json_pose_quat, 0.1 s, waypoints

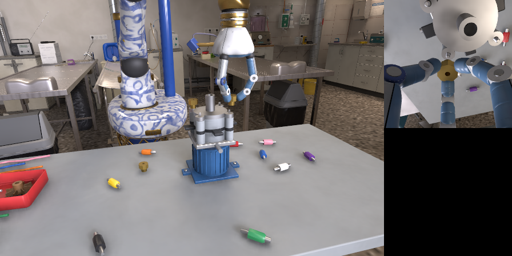R 553 213 1021, 0 0 -100, -63 78 0, 20, tips 0 -18 146, 15 8 146, -16 9 146. Base. Camera 1085 -8 1160, -91 21 -36, 23 97 -3
{"arm": {"position": [0.553, 0.213, 1.021], "rotation": [0.003, 0.335, -0.942, 0.002], "gripper": 0.020, "thumb": [0.000, -0.018, 0.146], "index": [0.015, 0.008, 0.146], "middle": [-0.016, 0.009, 0.146]}, "base": [0.000, 0.000, 0.000]}

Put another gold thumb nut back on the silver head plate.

{"arm": {"position": [0.550, 0.208, 1.014], "gripper": 0.006, "thumb": [0.000, -0.008, 0.141], "index": [0.001, 0.001, 0.138], "middle": [-0.001, 0.000, 0.138]}}
